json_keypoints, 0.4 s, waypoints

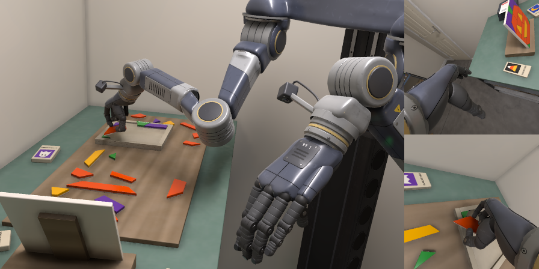R 370 -524 60, 0 0 -100, 2 -100 0, 18, tips 17 24 107, 17 68 108, 6 45 63, -10 42 56, -22 41 51. L 517 278 198, 0 0 -100, -100 0 0, 96, tips 15 12 123, 21 -106 124, 4 -106 125, -13 -107 122, -28 -104 102. Base. Camera 911 596 517, -58 -73 -35, -80 60 7
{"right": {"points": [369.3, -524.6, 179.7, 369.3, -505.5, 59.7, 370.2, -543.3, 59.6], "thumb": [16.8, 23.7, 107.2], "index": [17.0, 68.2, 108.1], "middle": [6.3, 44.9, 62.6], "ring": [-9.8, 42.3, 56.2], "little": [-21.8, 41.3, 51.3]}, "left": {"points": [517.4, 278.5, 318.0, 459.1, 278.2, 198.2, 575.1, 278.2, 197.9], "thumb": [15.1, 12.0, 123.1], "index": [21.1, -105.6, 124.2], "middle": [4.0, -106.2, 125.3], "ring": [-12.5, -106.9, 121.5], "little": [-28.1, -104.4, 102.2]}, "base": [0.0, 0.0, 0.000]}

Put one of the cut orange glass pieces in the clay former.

{"right": {"points": [313.6, -582.1, 179.7, 319.0, -572.4, 59.6, 308.2, -592.1, 59.7], "thumb": [16.9, 30.3, 104.6], "index": [18.0, 61.0, 105.2], "middle": [6.3, 43.9, 63.8], "ring": [-10.0, 41.6, 56.8], "little": [-21.5, 41.3, 51.3]}, "left": {"points": [517.2, 278.3, 318.1, 459.0, 278.0, 198.2, 575.0, 278.0, 198.1]}, "base": [0.2, 0.2, 0.000]}
